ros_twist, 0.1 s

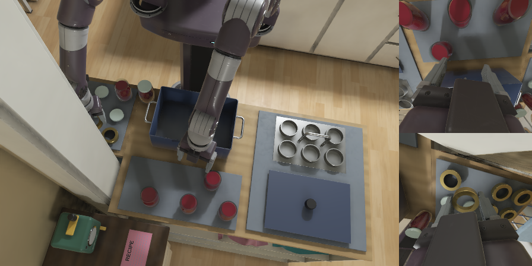R 476 -298 91, 1 -1 -100, 43 -90 1, 59. L 565 69 133, 16 -4 -99, -24 -97 0, 84. Base. Camera 869 96 1080, -39 -3 -92, -18 98 4

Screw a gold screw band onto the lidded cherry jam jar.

right_twist: {linear: {x: -0.079, y: 0.161, z: 0.030}, angular: {x: 0.02, y: 0.00, z: 1.95}}
right_gripper: {position: 0.049}
left_twist: {linear: {x: 0.067, y: 0.166, z: -0.027}, angular: {x: -0.02, y: -0.01, z: 0.35}}
left_gripper: {position: 0.084}
cmd_vel: {linear: {x: 0.000, y: 0.000}, angular: {z: 0.00}}
